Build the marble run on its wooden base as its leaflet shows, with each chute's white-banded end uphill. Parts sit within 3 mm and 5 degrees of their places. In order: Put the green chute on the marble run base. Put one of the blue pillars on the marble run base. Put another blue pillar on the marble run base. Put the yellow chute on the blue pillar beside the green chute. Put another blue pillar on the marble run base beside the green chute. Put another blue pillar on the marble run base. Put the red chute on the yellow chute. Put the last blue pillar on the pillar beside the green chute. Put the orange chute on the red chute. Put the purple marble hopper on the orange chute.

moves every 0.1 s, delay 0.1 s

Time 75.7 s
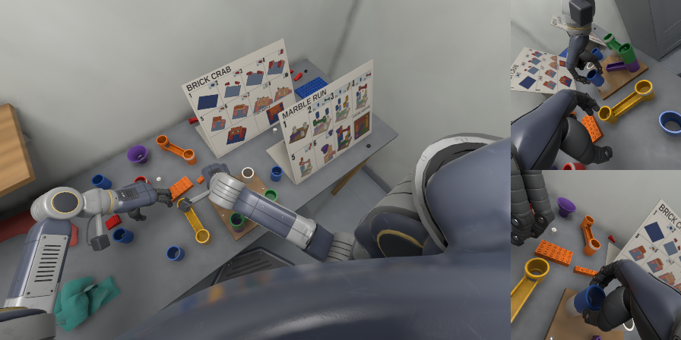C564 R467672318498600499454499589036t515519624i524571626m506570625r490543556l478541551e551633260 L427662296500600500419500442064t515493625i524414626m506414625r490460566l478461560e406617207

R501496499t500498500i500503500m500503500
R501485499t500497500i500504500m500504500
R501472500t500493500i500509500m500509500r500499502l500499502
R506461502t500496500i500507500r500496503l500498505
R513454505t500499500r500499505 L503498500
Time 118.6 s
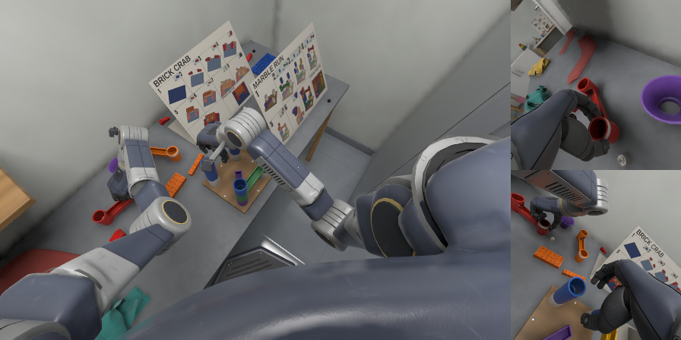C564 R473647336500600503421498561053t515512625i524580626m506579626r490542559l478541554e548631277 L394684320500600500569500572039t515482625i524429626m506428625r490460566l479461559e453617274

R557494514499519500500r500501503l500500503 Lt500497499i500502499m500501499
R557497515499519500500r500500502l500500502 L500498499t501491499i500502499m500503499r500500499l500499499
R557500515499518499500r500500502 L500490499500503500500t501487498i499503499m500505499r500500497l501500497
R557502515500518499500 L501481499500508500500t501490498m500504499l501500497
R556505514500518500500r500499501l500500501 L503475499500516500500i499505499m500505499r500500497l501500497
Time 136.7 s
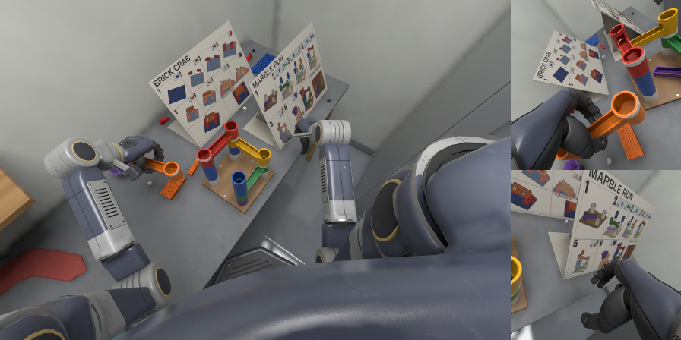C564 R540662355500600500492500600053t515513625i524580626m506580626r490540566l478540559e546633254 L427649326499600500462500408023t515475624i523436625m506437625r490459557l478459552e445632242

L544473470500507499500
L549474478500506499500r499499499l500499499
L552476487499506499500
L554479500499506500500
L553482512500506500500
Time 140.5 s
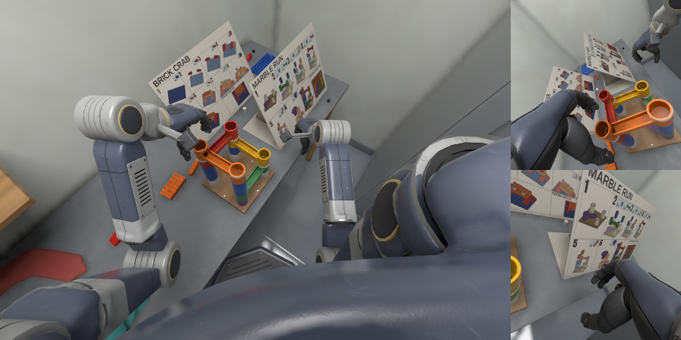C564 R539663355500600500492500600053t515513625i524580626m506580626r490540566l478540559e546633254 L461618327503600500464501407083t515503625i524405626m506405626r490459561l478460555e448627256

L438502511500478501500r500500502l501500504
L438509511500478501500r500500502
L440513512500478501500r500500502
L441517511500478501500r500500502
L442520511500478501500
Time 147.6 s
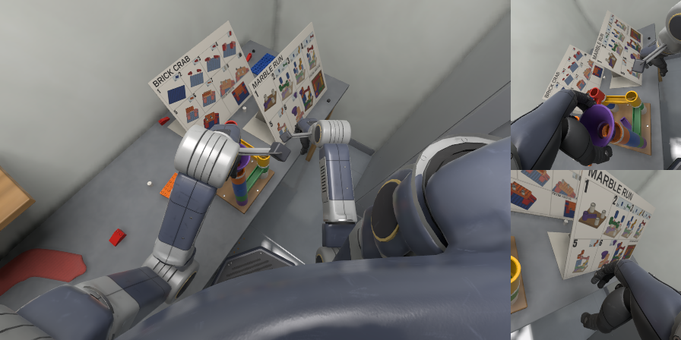C564 R539663355500600500492500600053t515513625i524580626m506580626r490540566l478540559e546633254 L488619314499600500503500400056t516492624i524418625m506424625r490458558l479459553e457628252

hold
Lt499493500r500499499l500500499
L499500499500500499500
L499502499501500498500
L498505499501500497500
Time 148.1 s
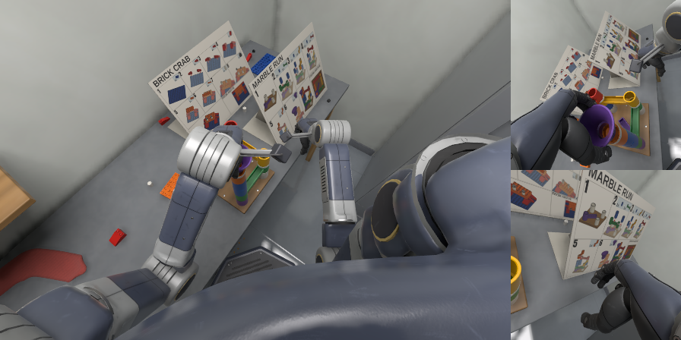C564 R540663355500600500492500600053t515513625i524580626m506580626r490540566l478540559e546633254 L489620314501600500502500400056t515492624i524418625m506423625r490458557l478459552e456629252

L498506499501500498500
L499506499
L500506499
L500506499
L499506499
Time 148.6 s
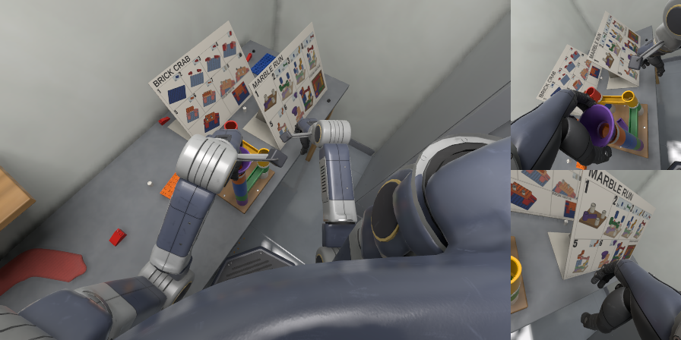C564 R540663355500600500492500600053t515513625i524580626m506580626r490540566l478540559e546633254 L489623315503600501502501400056t515492624i524418625m506423625r490458557l478459552e455630248

L499505498
hold
L500500499
Lt501493501i499504500
hold
Lt501494501
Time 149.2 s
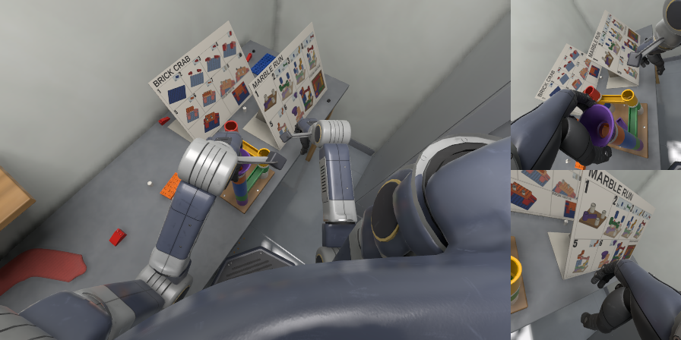C564 R540663355500600500492500600053t515513625i524580626m506580626r490540566l478540559e546633254 L488625315503600501502501400056t515492624i524418625m506424625r490458557l478459552e454631246

R506499501500502500500 Lt500497500i500502500m500502500
R516498504500505500500 Lt500499499i501500500m500499500
R528497508500508500500 L500499499t500501500i500498500m500498500
R538498511500511500500 L500498499t500502500i500497500m500497500
R540498511500511500500 Lt500504500i500496500m500496500
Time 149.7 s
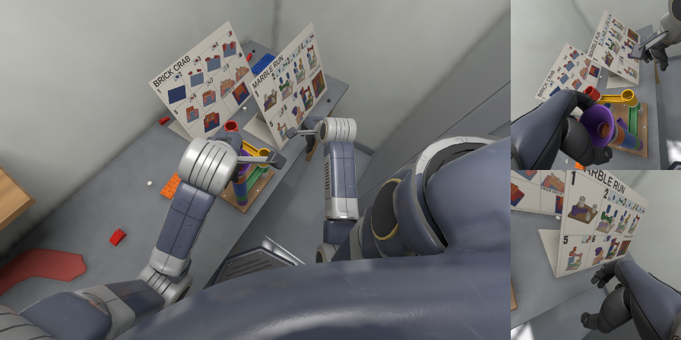C564 R546662357500600500499500600053t515513625i524580626m506580626r490540566l478540559e547633257 L488625315503600501502501400059t515494624i524417625m506422625r490458557l478459552e454630247

R536498510501510500500 Lt500509500i500490500m500486500r500500502l500501502
R526500507501508500500 Lt500512500i500486500m500482500r500500504
R516502504500505499500 L499498498t500507500i500490500l500501505
R508501502500503499500 L499497498t500501500r500500504
L499496499r500500502
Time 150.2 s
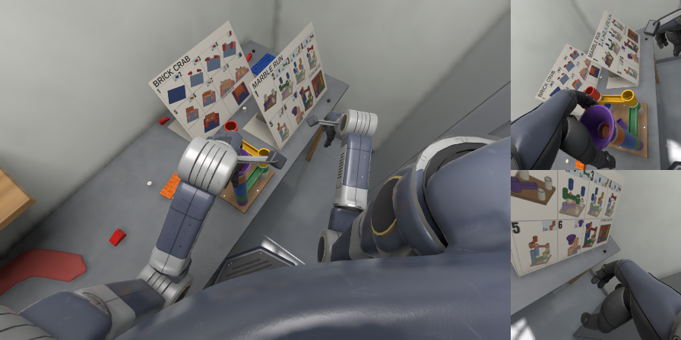C564 R563662362500600500515500599053t515513625i524580626m506580626r490540566l478540559e548633263 L488624314503600501502501400088t515506624i524403625m507404625r490458561l478460555e454630247

L499488499m500499500r500500502l500500502
L499476499r500500502
L485472499
L464476499r500501501l501500501
L448488499
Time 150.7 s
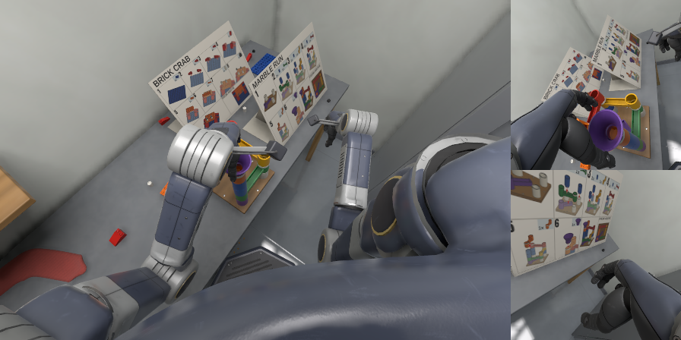C564 R564663362500600500516500599053t515513625i524580626m506580626r490540566l478540559e548633263 L486616315503600501502501400087t515505624i524402625m507402625r490458564l478460558e456628253

L440501499500500501500r500501501
L438510498
L439514499r500501501
L442518499499500501500
L443522499
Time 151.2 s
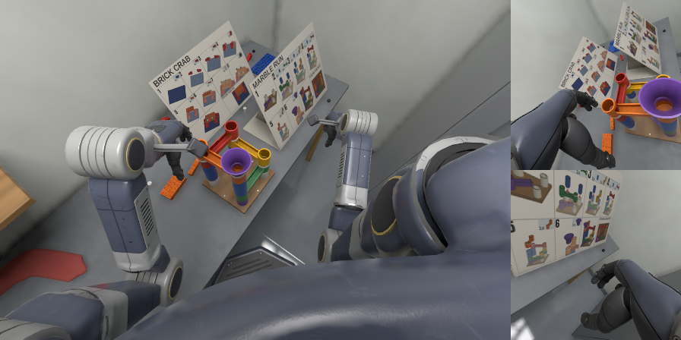C564 R564663362500600500516500599053t515513625i524580626m506580626r490540566l478540559e548633263 L455616315502600501502501400087t515505624i524402625m507402625r490459565l479460559e449630248

L445528500500500501500
L448533500l500501501
L457537499500500501500
L468540498
L481536499
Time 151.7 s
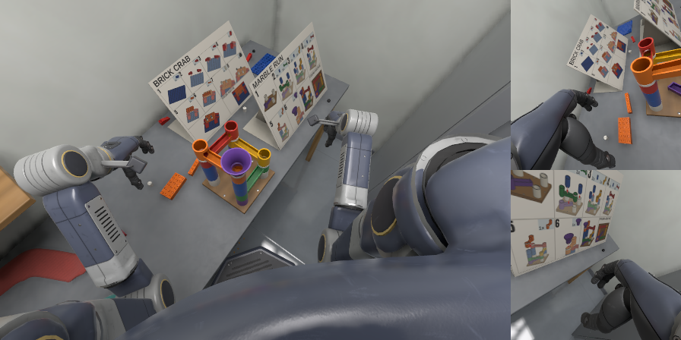C564 R564663362500600500516500599053t515513625i524580626m506580626r490540566l478540559e548633263 L426633315501600500502500400087t515505624i524402625m507402625r490460566l479461560e447633237

L493527499
L499515499
hold
L501500499500500501500
hold
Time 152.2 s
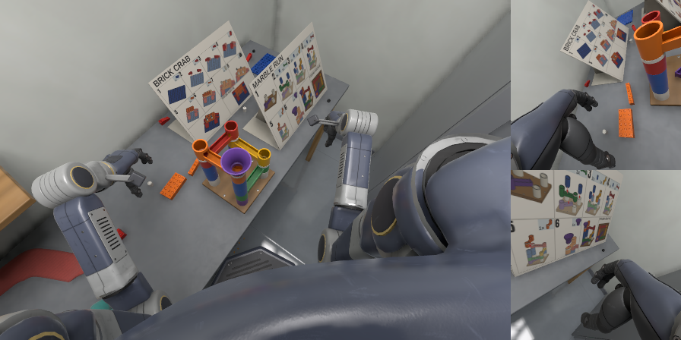C564 R564663362500600500516500599053t515513625i524580626m506580626r490540566l478540559e548633263 L421645315501600500502500400087t515505624i524402625m507402625r490460566l479461560e448633230

hold
hold
hold
hold
hold
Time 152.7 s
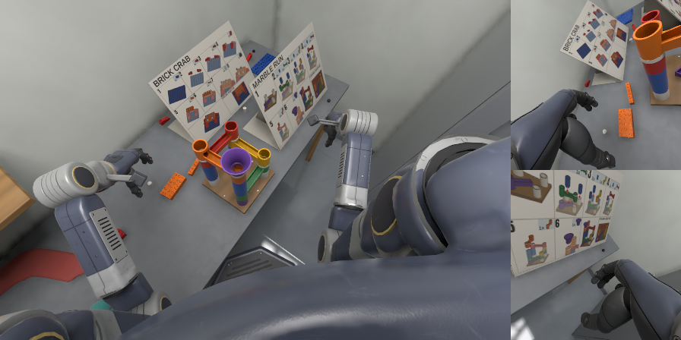C564 R564663362500600500516500599053t515513625i524580626m506580626r490540566l478540559e548633263 L421645315500600499502499400087t515505624i524402625m507402625r490460566l479461560e448633230

hold
hold
hold
hold
hold
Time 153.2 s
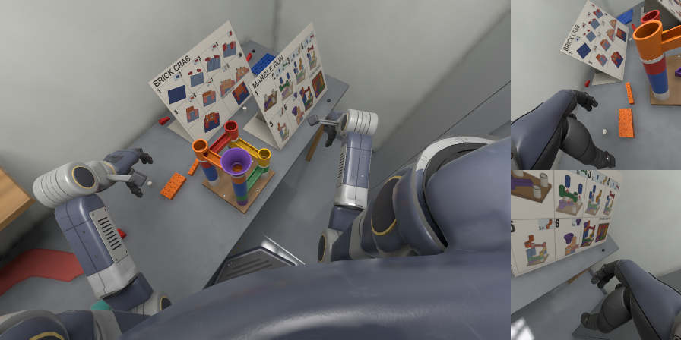C564 R564663362500600500516500599053t515513625i524580626m506580626r490540566l478540559e548633263 L421645315500600499502499400087t515505624i524402625m507402625r490460566l479461560e448633230

done
